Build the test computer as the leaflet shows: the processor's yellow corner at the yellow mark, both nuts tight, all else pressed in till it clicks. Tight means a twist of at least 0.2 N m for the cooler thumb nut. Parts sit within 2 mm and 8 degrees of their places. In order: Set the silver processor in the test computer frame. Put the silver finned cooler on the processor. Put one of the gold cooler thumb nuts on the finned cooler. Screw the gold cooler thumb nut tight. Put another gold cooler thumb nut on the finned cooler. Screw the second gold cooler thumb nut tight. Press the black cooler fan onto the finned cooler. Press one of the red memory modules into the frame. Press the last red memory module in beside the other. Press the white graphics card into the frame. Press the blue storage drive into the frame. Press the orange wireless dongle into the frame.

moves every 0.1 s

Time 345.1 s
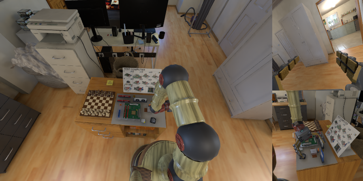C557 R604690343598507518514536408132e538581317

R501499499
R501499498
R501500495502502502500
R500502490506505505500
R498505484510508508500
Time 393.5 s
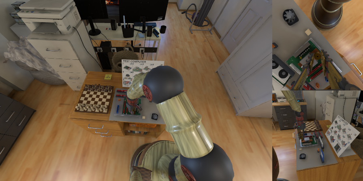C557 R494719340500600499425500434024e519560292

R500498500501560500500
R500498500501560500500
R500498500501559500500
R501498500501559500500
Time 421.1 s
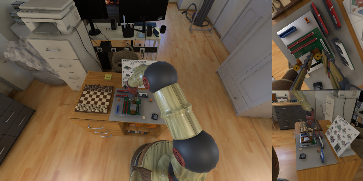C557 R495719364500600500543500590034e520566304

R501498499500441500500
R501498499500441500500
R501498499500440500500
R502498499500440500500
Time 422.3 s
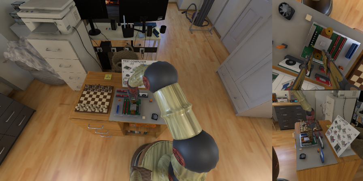C557 R496719364500600500412500453034e520566304

R501498500500440500500
R500498499500440500500
R500498499500441500500
R500498499500441500500
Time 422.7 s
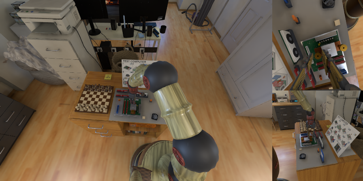C557 R495719365500600500476500403034e520566304

R501499499500441500500
R501499499500441500500
R500498499500441500500
R500498498500441500500
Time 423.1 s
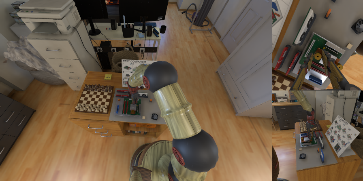C557 R495719365500600500556500417034e520566304

R500498498500441500500
R501498498500441500481
R500498499500440500500
R500498499500448500500
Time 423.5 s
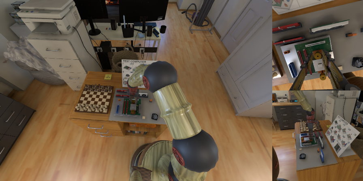C557 R495719364501600500599499486034e520566304

R501498499500487500500
R501498499501530501500
R501498500501554501500
R501498500500560500500
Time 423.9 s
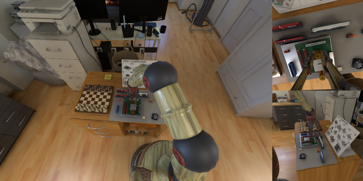C557 R495719364500600500595500468025e520566304

R501498500500560500500
R501498500500560500500
R501498499500559500500
R501498499501559500500
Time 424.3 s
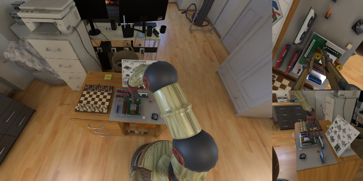C557 R495719365500600500539500408024e520566305

R501498499501559500500
R501498499500559500500
R501498499500560500500
R501498499501560500500
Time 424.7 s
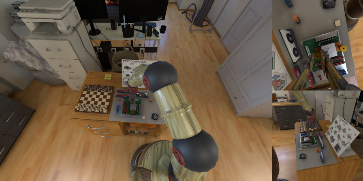C557 R496719364501600500458500409024e520566305

R501498499501559500500
R501498499501559500500
R501498499501559500500
R500498498501559500500
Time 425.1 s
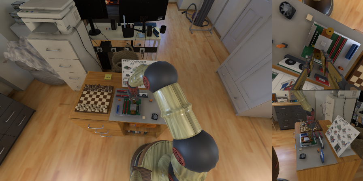C557 R496719364501600500404500470024e520566304

R500498499501559500500
R500498499500560500500
R500498499500560501500
R500498499501559501500
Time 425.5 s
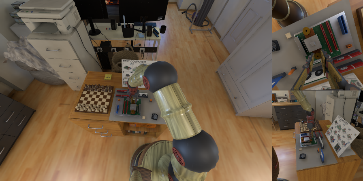C557 R496719364501600500414501551024e520566304

R500498499501559500500
R500498499501559500500
R500498499501560501500
R500498499501560501500
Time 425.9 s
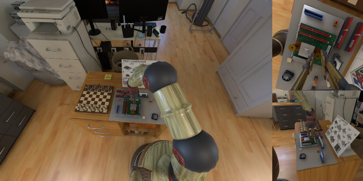C557 R495719364501600500480500598024e520566304

R500498500501559500500
R500498500501559500510
R500498500501559500500
R500498500501556500500
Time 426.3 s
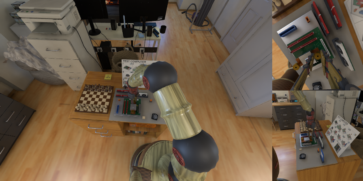C557 R495719364501600500559500580024e520567304

R500498500501536500500
R501498499501515500500
R501499498
hold
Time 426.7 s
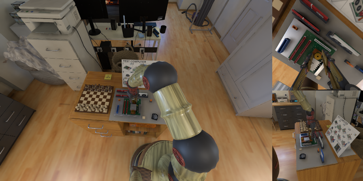C557 R495719364501600500582499557034e520566304

hold
R501498499
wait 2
R501498499500477500500
R501498499500453500500
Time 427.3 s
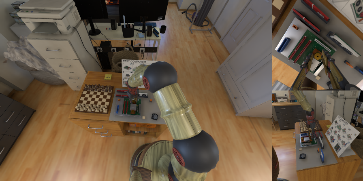C557 R495719364501600500576499565034e520566304

R501498498500441500500
R501498498500441500500
R501498498500441500500
R501498499500441500500
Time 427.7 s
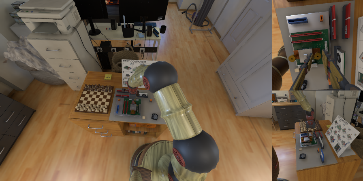C557 R495719364500600500503500600034e520566304

R501498499500441500500
R501498499500441500500
R501498499500441500500
R501498499500441500500
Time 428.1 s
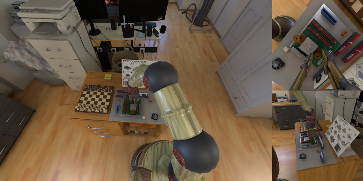C557 R495719364500600500428500569034e520566304

R501498500500440500500
R501499500500440499500
R501499499500441499500
R501498499500441500500
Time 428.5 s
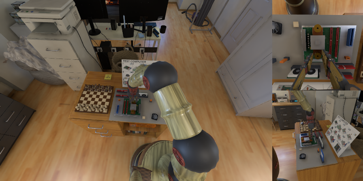C557 R496719364501600500400501493034e520566304

R501498499500441500500
R501498499500441500500
R500498499500441500500
R500498500500441500500
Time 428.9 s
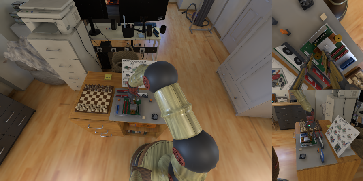C557 R496719364500600500438500421034e520566304

R501498500500441500500
R501499499500440500500
R500498499500440500500
R500498498500441500500
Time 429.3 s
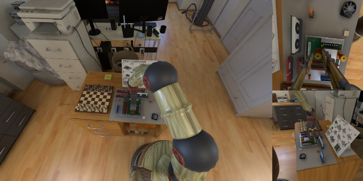C557 R495719365500600500518500402034e520566305

R500498499500441500500
R501499499500441500500
R500498499501441500500
R500498498501441500481
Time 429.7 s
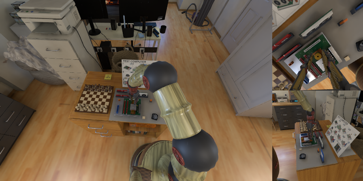C557 R495719365500600500585500447034e520566304

R500498498500441500500
R501498499500448500500
R501498499500487500500
R501498499500530500500
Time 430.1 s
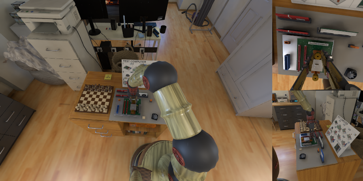C557 R495719364500600500600500504026e520566304

R501499499500554500500
R501498500500559500500
R501498500501560500500
R501498500501560500500
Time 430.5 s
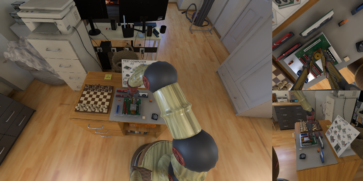C557 R495719365501600500573499432024e520566305

R501498499501559500500
R501498499500559501500
R501498499501559501500
R501498499501560500500
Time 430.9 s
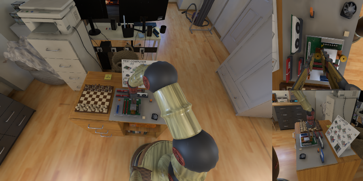C557 R495719364500600500499500400024e520566304

R501498499500560500500
R501498499500559500500
R501498499500559500500
R501498499501559500500
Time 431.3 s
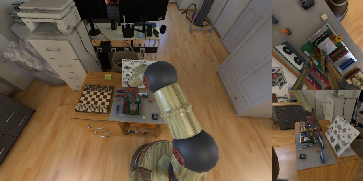C557 R496719364501600500425500434024e520566304

R501498498501560500500
R500498498501560500500
R500498499500559500500
R500498499500559500500
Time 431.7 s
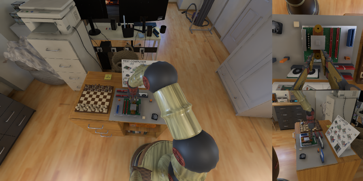C557 R495719364501600500401501512024e520566304

R500498499500559500500
R500498499501559500500
R500498499501559500500
R500498499501560500500
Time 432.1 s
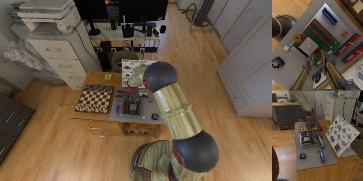C557 R495719364501600500442501581024e520566304

R500498499501560501500
R500498499501559501500
R500498500501559500500
R500498500501559500510
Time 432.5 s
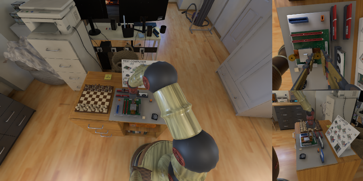C557 R495719364500600500522500598024e520567304

R500498500501560500500
R500498500501556500500
R500498500501536500500
R501499499501514500500
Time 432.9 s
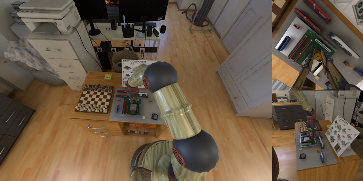C557 R495719365500600500581500559031e520567304

R501499498
R501498498500500500500
hold
hold
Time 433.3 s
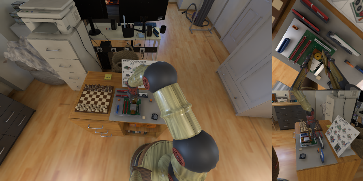C557 R495719364501600500582500557034e520567304

hold
R501499499500477500500
R501498499500454500500
R501498499500441500500
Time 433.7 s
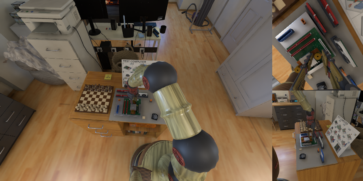C557 R495719364501600500553500585034e520567304

R501498498500441500500
R501498498500441500500
R501498499500441500500
R501498499500440500500
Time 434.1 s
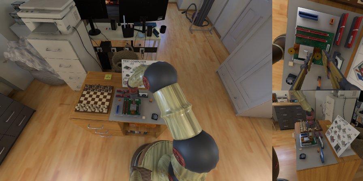C557 R495719364501600500472500596034e520566304

R501499499500440500500
R501498499500441500500
R501498499500441500500
R501498499500441500500
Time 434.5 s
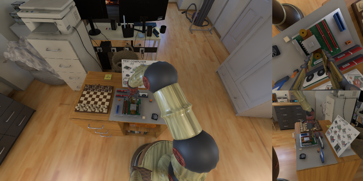C557 R495719364500600500410500543034e520566304

R501498499500441500500
R501498500500441500500
R501498500500441500500
R501498499500441499500
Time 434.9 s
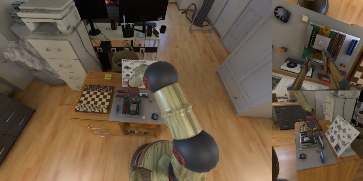C557 R496719364500600500407500463034e521566304

R501498499500441499500
R500498499500440500500
R501499500500440500500
R501499499500441500500
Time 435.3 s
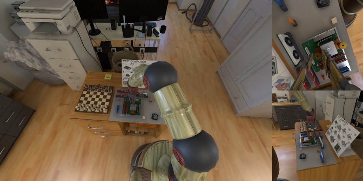C557 R496719365500600500466500406034e520566304

R501498499500441500500
R500498499500441500500
R500498499500441500500
R500499499500441500500
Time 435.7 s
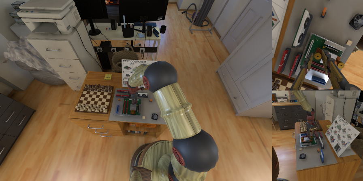C557 R495719365500600500547500412034e520567305

R500498499500441500500
R500498498500441500500
R500498498500440500481
R501498498500440500500
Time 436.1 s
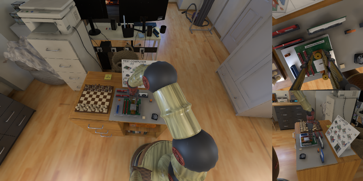C557 R495719364501600500597499476034e520567305

R501498499500448500500
R501498499500487500500
R501498499500528500500
R501499499501552500500
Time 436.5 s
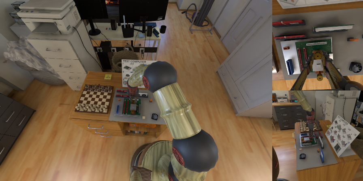C557 R495719364501600500598499479025e520567305

R501498499501556500500
R501498500500557500500
R501498499500557501500
R501498499501557501500
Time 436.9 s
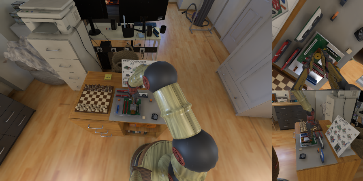C557 R495719364500600500553500415024e520567305

R501498499501556500500
R501498499500556500500
R501498499500557500500
R501498499500557500500
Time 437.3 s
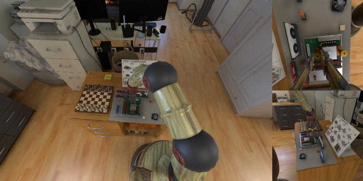C557 R496719364501600500476500403024e520566304

R501498499500557500500
R501498499501557500500
R501498499501557500500
R500498499501556500500
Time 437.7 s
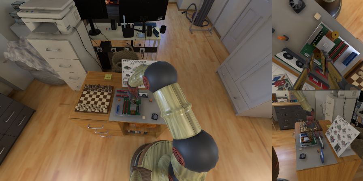C557 R496719364501600500414500449024e520567305

R500498499501556500500
R500498499501557500500
R500498499501557500500
R500498499501557500500
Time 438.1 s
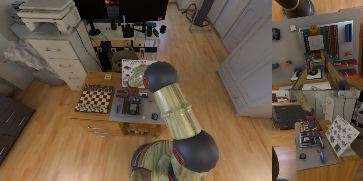C557 R495719364501600500403501526024e520567304

R500498499500557501500
R500498499500557501500
R501498500501557501500
R501498499501557500500
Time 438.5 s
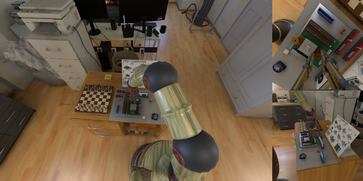C557 R495719364500600500450500587024e520567304

R501498499501558500500
R501498500500559500500
R501498499500559500500
R500498500500558500500
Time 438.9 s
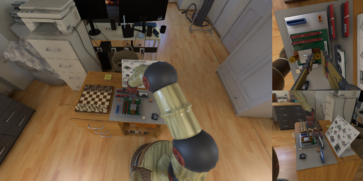C557 R495719364500600500528500596025e520567304

R500499499500554500500
R501499499500535500500
R501498499500515500500
hold
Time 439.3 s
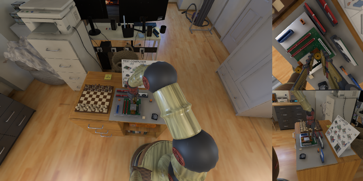C557 R495719364501600499564500577024e520567305

hold
R500498500501515500500
R500498500501527500500
R500498500501522500500
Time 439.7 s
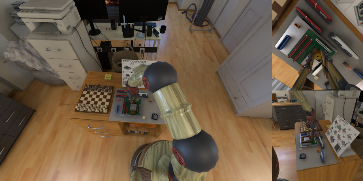C557 R495719364501600500580500560025e520567305

R501498499500509500500
R501498499500502500500
hold
R501498499501500500513
hold
